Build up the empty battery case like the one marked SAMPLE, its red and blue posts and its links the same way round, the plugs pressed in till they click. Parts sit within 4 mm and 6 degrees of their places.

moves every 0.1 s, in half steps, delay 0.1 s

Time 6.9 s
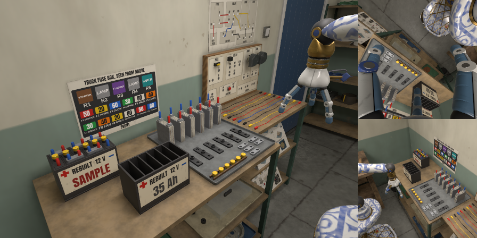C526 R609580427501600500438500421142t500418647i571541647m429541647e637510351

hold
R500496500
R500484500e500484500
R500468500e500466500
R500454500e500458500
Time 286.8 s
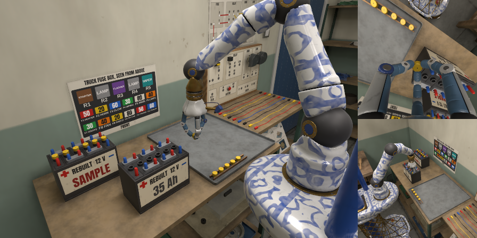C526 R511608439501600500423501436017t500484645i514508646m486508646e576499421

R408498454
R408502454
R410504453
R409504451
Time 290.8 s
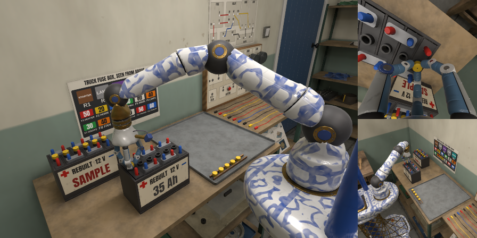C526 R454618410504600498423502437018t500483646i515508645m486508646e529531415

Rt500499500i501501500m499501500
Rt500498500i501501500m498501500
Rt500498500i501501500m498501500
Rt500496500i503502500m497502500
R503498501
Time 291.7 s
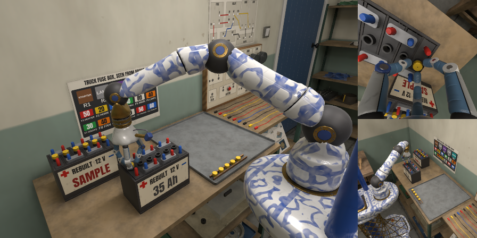C526 R454616411504600498423502437029t500477646i519511646m480511646e529530415

R502478499i501501501
hold
hold
hold
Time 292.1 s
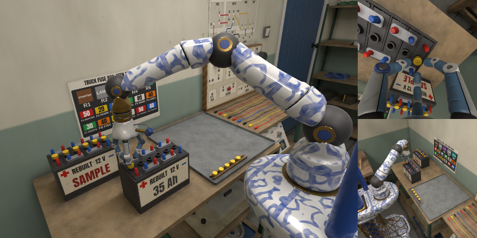C526 R454612411500600500423500437032t500476646i521512647m479512646e532526415

R525500511t500498500i502501500m498501500
R551500525
R572496537501500502500
R584496543e567452531
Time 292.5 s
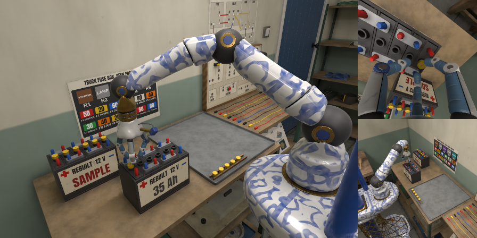C526 R458612412500600500423500437033t500476646i521512647m479512646e536522417

R592498546
R590498547
R589498545
R589498545
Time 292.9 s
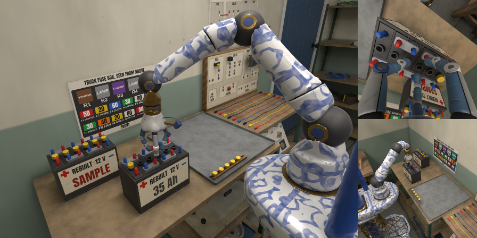C526 R478612423499600501423500437036t500474646i523513647m478513646e551511422

R590498547
R592498546
R592498546
R590502547501498497500
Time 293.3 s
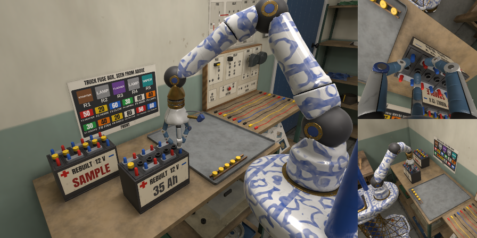C526 R498611432499600500423499437036t500474646i523513647m478513646e566504423

R589510545
R586520544
R584534543e542498514
R581546542e533506524
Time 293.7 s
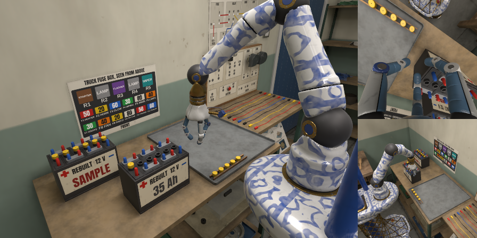C526 R515613441500600501423500436036t500474646i523513647m478513646e578499422

R575552538e525512526
R574558536
R572558537
R573558539
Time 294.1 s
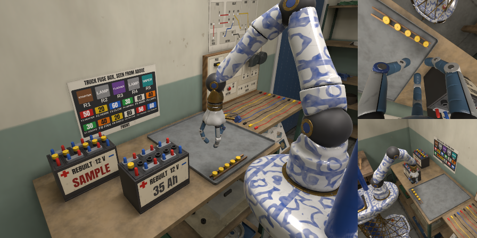C526 R535625451500600500423500436036t500474646i523513647m478513646e584502428

R572558537
R573558535
R574558536
R570556538
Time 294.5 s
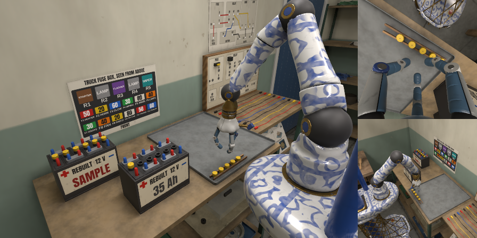C526 R551638459500600500423500436036t500474646i523513647m478513646e589507436

R559546532
R545534521
R524518509
hold
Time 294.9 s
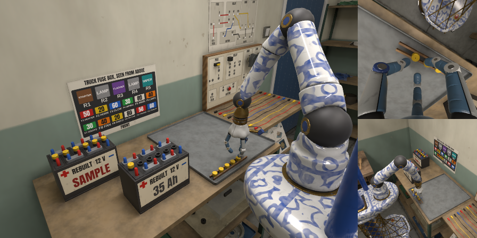C526 R564648465500600500423500436036t500474646i523513647m478513646e594513443

hold
R498498501
R501502502
R500514500
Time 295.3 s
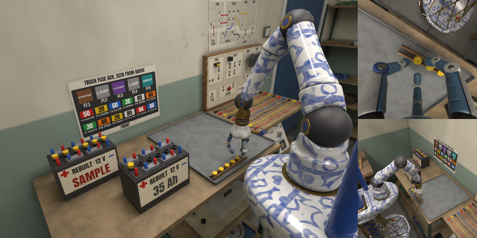C526 R565649465500600500423500436036t500474646i523513647m478513646e594514443

R501526497
R502530499
R500526500
R500514500
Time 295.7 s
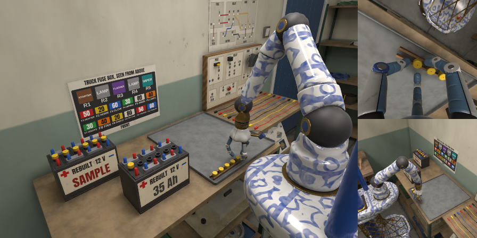C526 R565653465500600500423500436036t500474646i523513647m478513646e591517446

hold
hold
Rt500502500i497498500m502499500
Rt500508500i493496500m507496500
Rt500511500i489494500m510494500
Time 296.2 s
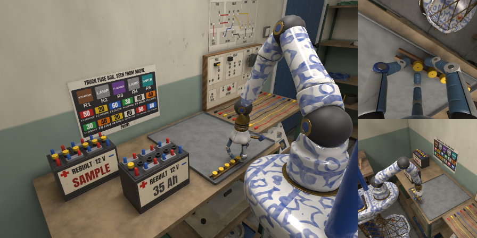C526 R565656465500600500423500436035t500475646i522513647m478513646e590518446

Rt500511500i489494500m510494500
Rt500501500i497498499m502499499
Rt500504497i492495495m508496495
Rt500510494i486492490m514492491
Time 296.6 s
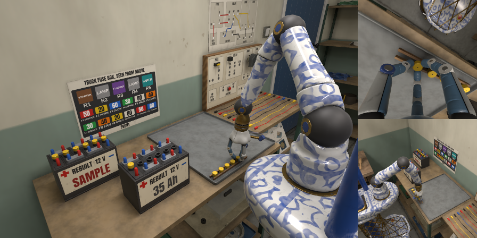C526 R565655465500600500423500436020t500483647i515509648m484509648e590518446

Rt500513493i483491489m517491490
hold
Ri485492491
hold
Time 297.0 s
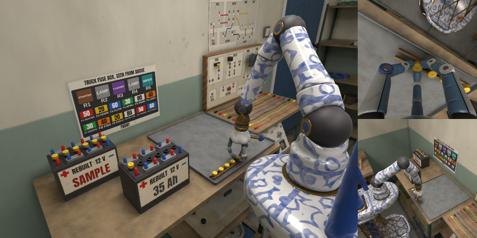C526 R565656465500600500423500436018t500484646i514508646m485508646e590518446

R500496500
R500492500501500502500
R500486500
R500480500
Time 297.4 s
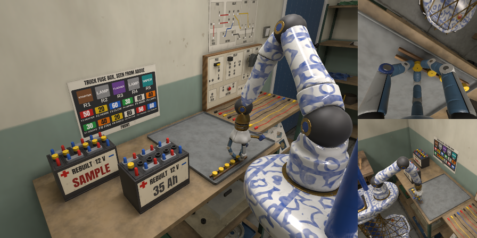C526 R565655465500600500423500436018t500484645i514508646m485508646e590517446

R500474500
R499466498
R496452495
R485440491
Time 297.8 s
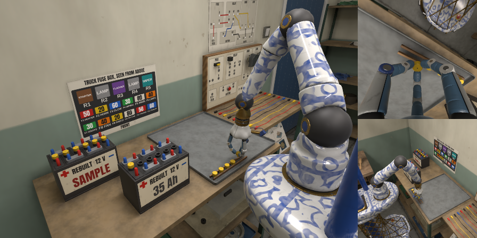C526 R565648465500600501423500436018t500484645i514508646m485508646e593513443

R461434483
R438434471
R426438464
R421440462
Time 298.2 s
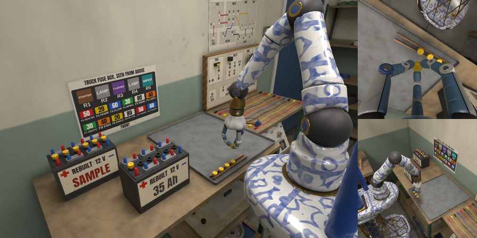C526 R555634461500600501423501436018t500484645i514508646m485508646e594505434

R418442461
R418442461
R418442461e477488480
R418444461e477492484
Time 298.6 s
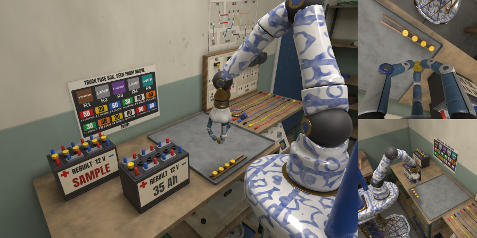C526 R537621452500600501423501436018t500484645i514508646m485508646e587500426

R416450462
R415456460
R410464458
R409476456497500499500
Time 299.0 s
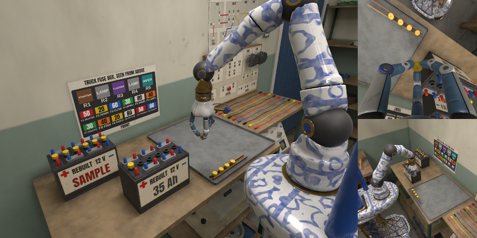C526 R519610444500600501423501436018t500484645i514508646m485508646e581498422

R407486455
R404496454
R404502454
R404504454
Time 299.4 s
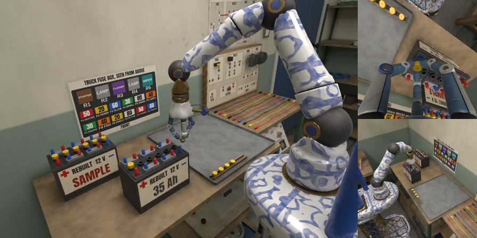C526 R498608434501600500423501436018t500484645i514508646m485508646e568502423

R405504456
R405504456
R405504456
R407504455
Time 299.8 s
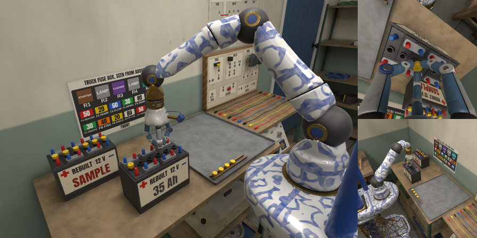C526 R477609424501600500423501436018t500484645i514508646m485508646e552511423

R423504463
R444504473
R470500487
R489500496
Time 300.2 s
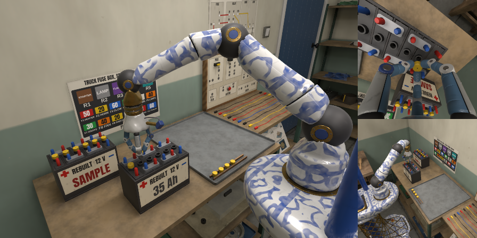C526 R461609417501600500423501436018t500484645i514508646m485508646e539520419

hold
hold
R503514501499500498500e495512509
R503530503499500494500
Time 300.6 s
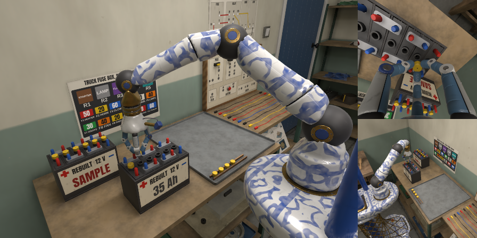C526 R461610416501600501423501436018t500484645i514508646m485508646e538521418

R502532504499500494500
R502526499500500496500
R502520499
R500518500
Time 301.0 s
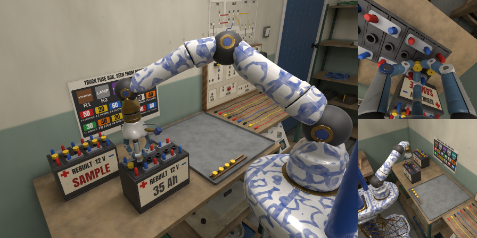C526 R462616417505600500423504436018t500484645i514508646m485508646e535525420

R500518500
R500518500
R501524502i485493492
R501528502
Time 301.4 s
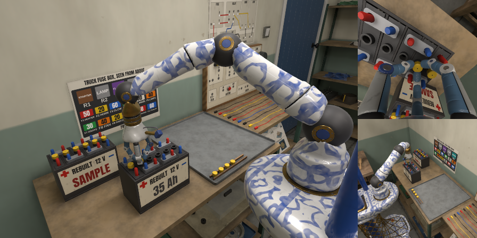C526 R461619417504600500423504436017t500484645i515508645m485508645e534526420

R500526500i484491491m515492492
R500526500
hold
hold
R501510502
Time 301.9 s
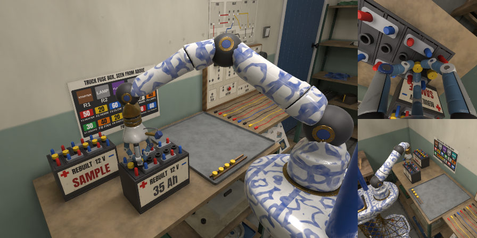C526 R461619417504600501423503436017t500484645i515508644m486508644e534527420

R501498502
R501494502
R501492502
R501492502
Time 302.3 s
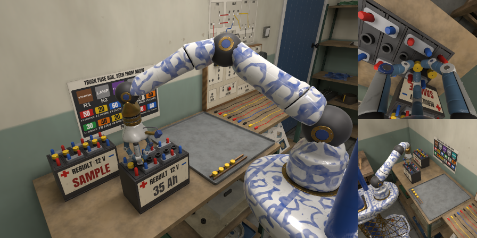C526 R461619417505600500423504436018t500484645i515508645m486508644e534526420

hold
hold
hold
R500502500t500506497i491495496m508495496
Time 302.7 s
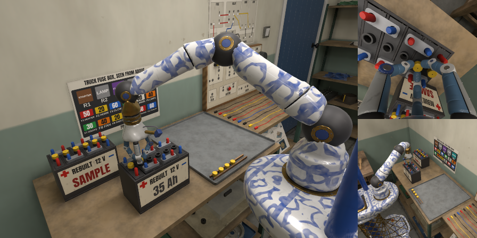C526 R461618417505600500423504436018t500484645i515508645m485508645e534526420

R500506500t500500499i499500500m501500500
Rt500499500i501500500m499500500
R501502502t500499500i501501500m498501500
Rt500498500i501501500m498501500
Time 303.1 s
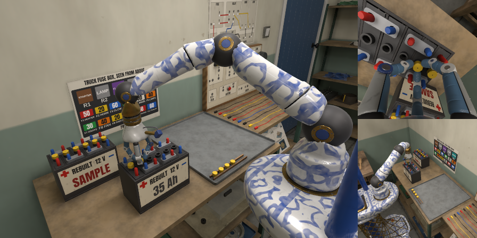C526 R461618417505600500423504436020t500482645i517509646m485509645e534526420

Rt500497500i502501500m498501500
Ri501501499m498501500
R500498500t500499500i501501499m499500500
R500488500
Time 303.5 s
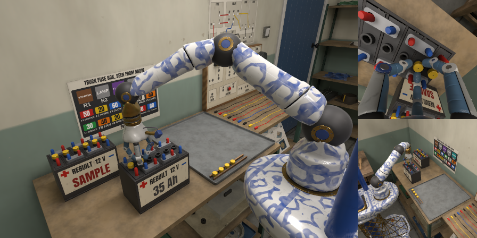C526 R461619417505600500423504436026t500479646i519510645m482510645e534526420

R501476497501500502500
R502468499500500504500t500498501i501501501m499501501
R502466499500500509500t500497501m498502501
R502480499i501501501
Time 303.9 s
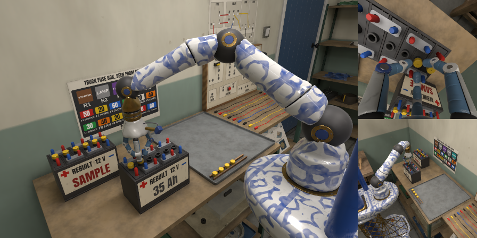C526 R461613417502600500423502436027t500479646i519511645m482510645e536524419

R500492500i501501501m498502501
Rt500499500
hold
R505500502t500498500i502501500m498501500
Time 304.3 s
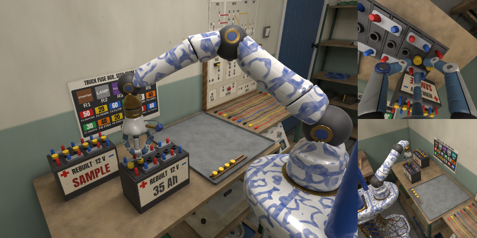C526 R461612417500600500423500436031t500476646i521512646m480512646e538521419

R526498512
R550494523
R575494534
R589496540e570458523
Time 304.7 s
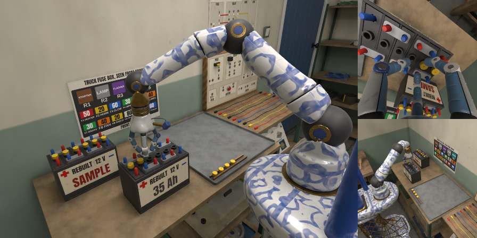C526 R469611420500600501423500436035t500475646i522513646m478513646e542518421

R597498543
R597500543
R596500542
R595498544
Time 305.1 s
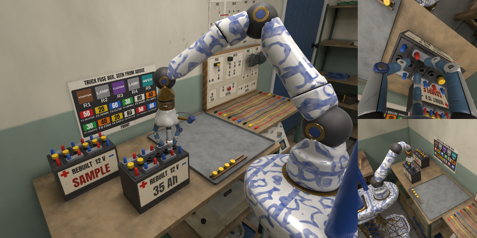C526 R490611429499600500423500436035t500475646i522513646m478513646e558508424

R595500544
R598504545
R594514542
R589526540
